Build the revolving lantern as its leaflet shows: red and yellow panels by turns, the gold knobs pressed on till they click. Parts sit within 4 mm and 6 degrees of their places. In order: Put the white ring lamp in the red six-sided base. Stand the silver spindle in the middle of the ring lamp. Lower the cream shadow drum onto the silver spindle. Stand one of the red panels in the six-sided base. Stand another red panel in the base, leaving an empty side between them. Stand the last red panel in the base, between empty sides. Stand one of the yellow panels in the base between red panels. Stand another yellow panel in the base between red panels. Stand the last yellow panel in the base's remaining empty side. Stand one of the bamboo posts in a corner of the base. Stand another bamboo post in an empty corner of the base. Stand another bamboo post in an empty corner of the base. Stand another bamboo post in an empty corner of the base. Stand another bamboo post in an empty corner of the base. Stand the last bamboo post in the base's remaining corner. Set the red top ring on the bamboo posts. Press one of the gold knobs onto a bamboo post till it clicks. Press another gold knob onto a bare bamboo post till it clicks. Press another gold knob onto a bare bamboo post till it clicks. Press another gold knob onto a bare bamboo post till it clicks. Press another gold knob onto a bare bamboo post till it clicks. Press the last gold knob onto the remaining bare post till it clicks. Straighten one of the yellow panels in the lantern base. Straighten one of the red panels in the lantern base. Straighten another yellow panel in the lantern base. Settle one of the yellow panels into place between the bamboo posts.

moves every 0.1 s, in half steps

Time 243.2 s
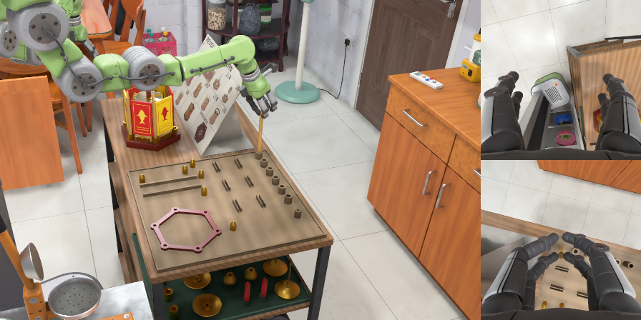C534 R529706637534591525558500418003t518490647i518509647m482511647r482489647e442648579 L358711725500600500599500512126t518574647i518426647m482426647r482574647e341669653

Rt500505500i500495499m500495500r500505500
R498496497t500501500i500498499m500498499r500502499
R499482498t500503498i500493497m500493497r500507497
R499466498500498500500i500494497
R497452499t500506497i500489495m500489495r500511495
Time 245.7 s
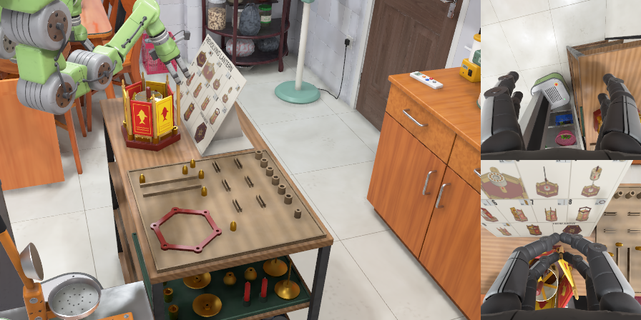C534 R459693664540591514536499407000t518492646i518505646m482509647r482490647e406653585 L358711726500600500599500512126t518574647i518426647m482426647r482574647e341669653

R493508500i500497499
hold
R501504497
hold
Ri500496498
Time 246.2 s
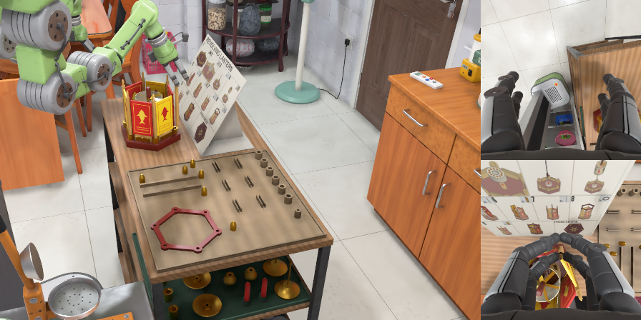C534 R459695665540591515536500407000t518492646i518506646m482509647r482490647e406654585 L358711725500600500599500512126t518574647i518426647m482426647r482574647e341669653

hold
hold
R489500497
R478502499502502499500
R483502499
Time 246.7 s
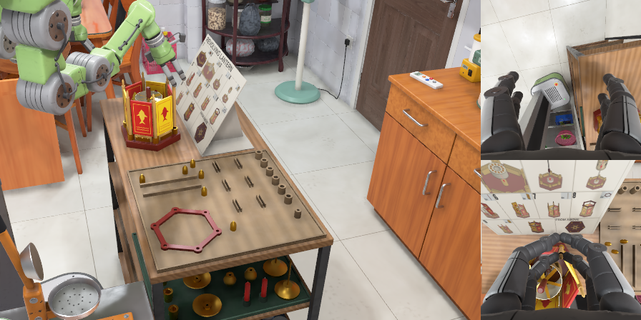C534 R456696665540590515535500406000t518492646i518505646m482509647r482490647e405654584 L358711725500600500599500512126t518574647i518426647m482426647r482574647e341669653

R493502497500500500500i500497499
hold
R501502497
hold
Ri500496498
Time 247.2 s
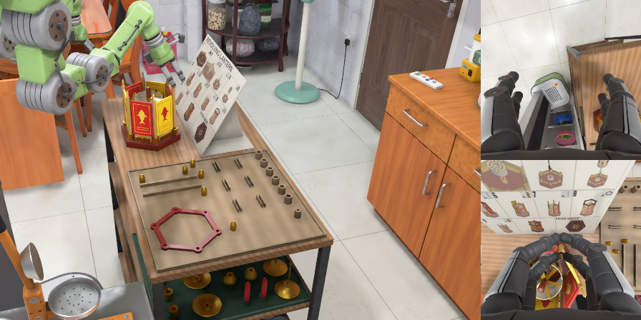C534 R456696665540590515535500406000t518492646i518505646m482509647r482490647e405655584 L358711725500600500599500512126t518574647i518426647m482426647r482574647e341669653

hold
hold
hold
R499500498501500497500
R499506498
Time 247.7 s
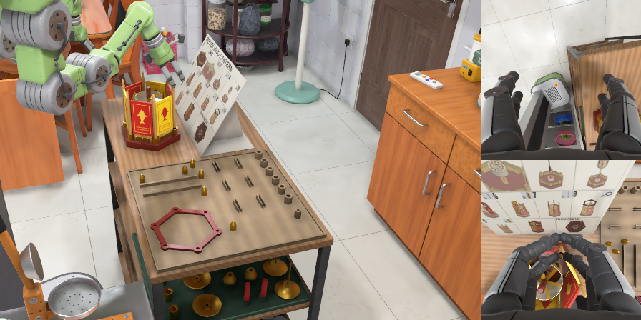C534 R456697665541590515535500406000t518492646i518505646m482509647r482490647e405655584 L358711725500600500599500512126t518574647i518426647m482426647r482574647e341669653

R498514497i500497499
R500518496
R500518496
R501518497
R499518498
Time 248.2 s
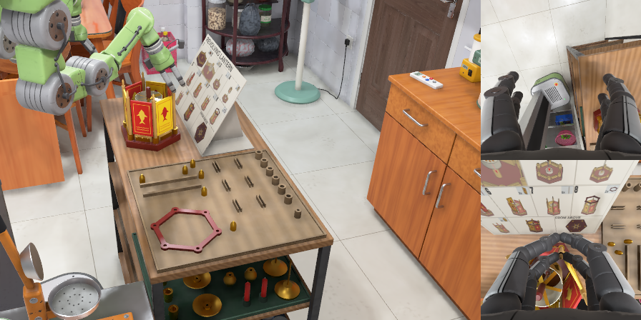C534 R456702665541590515535499406000t518492646i518505646m482509647r482490647e404657584 L358711725500600500599500512126t518574647i518426647m482426647r482574647e341669653

R498510497i500496498
hold
R500502496m500495498
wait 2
Rt500499500i500501500m500498499r500502499
Rt500493500i500508500m500504499r500496499
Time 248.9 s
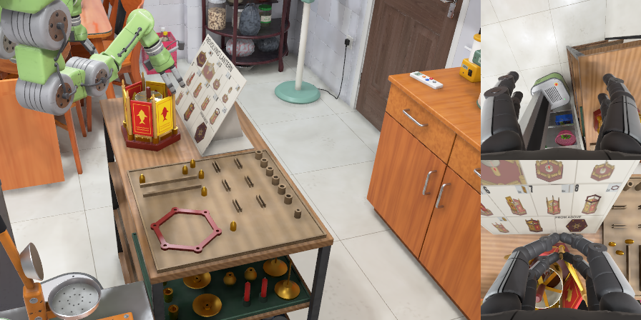C534 R456702665541590515535500406000t518491646i518506646m482510647r482490647e404658584 L358711725500600500599500512126t518574647i518426647m482426647r482574647e341669653

Rt500490500i500512501m500508500r500492500
Ri500511501m500508500r500492500
hold
hold
hold
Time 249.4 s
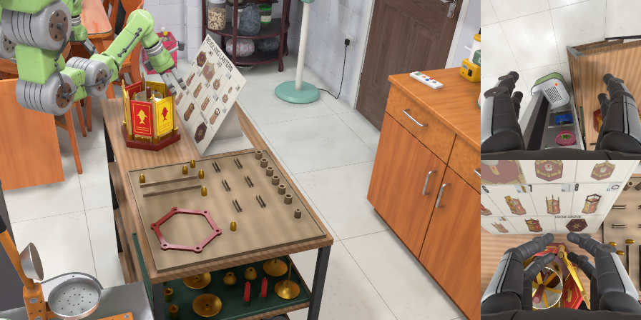C534 R456703665541590515535500406020t518482646i518518647m482518646r482482646e404658584 L358711725500600500599500512126t518574647i518426647m482426647r482574647e341669653

R499496498
R499482498
R501466497
R500458496
R500460496
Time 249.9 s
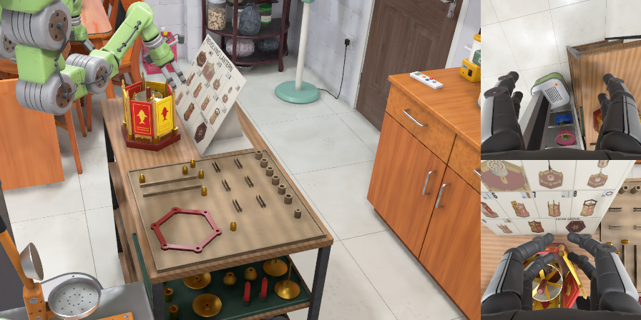C534 R456697665541590515535500406020t518482646i518518647m482518646r482482646e404655584 L358711725500600499599500512126t518574647i518426647m482426647r482574647e341669653

R498474497
hold
R501498497
hold
hold
hold
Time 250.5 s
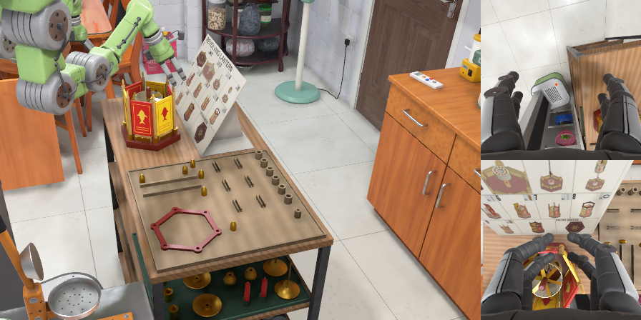C534 R456694665541590515535500406020t518482646i518518647m482518646r482482646e405654584 L358711725500600500599500512126t518574647i518426647m482426647r482574647e341669653

Rt500498501i500502500m500502501r500498501
Rt500486504i500514503m500514504r500486504
Rt500467505i500534504m500534505r500466505
Rt500457501i500547500m500547500r500453500
Rt500461497i500542497m500542496r500459496
Rr500475495
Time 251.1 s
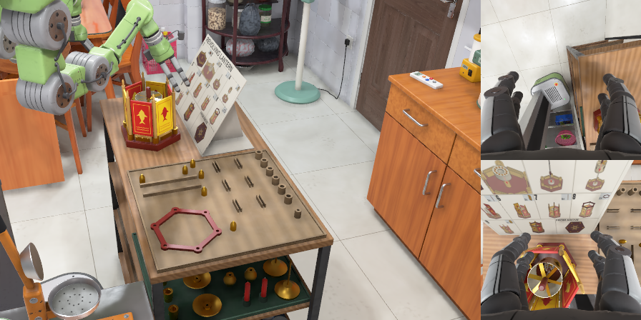C534 R456694665541590515535500406109t518438650i518563650m482563650r482437650e405654584 L358711725500600500599500512126t518574647i518426647m482426647r482574647e341669653

Rt500487497i500511497
Rt500494498
hold
R503498493t500511500i500496500m500495500r500504500
R512500485503502501500t500513500i500490500m500490500r500510500
